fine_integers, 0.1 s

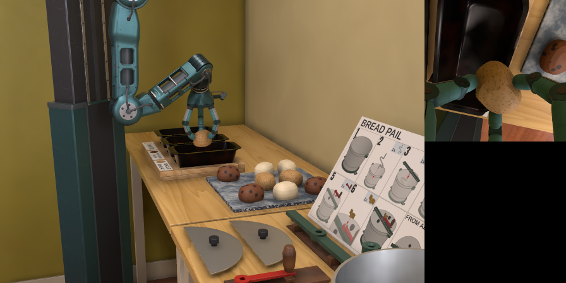R 176 221 142, 1 0 -100, 55 -83 0, 51, tips 0 -33 152, 29 17 152, -29 17 152. Base. Camera 1064 -1164 529, -51 83 -24, 86 52 -1
17585,22084,14208,-30067,-9037,-136,5068,0,-3316,15196,2921,1686,15203,-2948,1702,15213,0,0,0

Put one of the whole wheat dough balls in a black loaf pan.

16147,22181,14201,-29103,-11303,-306,3557,0,-3189,15203,2621,1544,15117,-2711,1539,15141,19,0,-1
